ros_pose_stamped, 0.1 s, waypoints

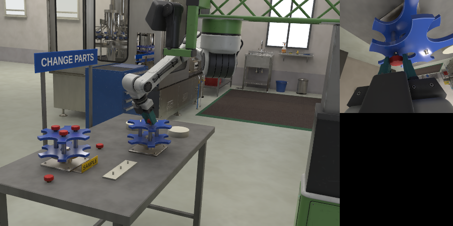R 682 -220 168, -20 -49 -85, 93 -36 -1, 33. Base. Camera 60 1253 604, 33 -91 -24, -94 -35 5
pose: {position: {x: 0.6816, y: -0.2197, z: 0.1679}, orientation: {x: 0.792, y: 0.545, z: -0.230, w: 0.152}}
gripper: {position: 0.0327}
base: {forward: 0.0000, left: 0.0000, turn_left: 0.000}

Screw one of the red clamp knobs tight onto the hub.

pose: {position: {x: 0.6819, y: -0.2198, z: 0.1642}, orientation: {x: 0.792, y: 0.545, z: -0.230, w: 0.153}}
gripper: {position: 0.0000}
base: {forward: 0.0000, left: 0.0003, turn_left: 0.000}
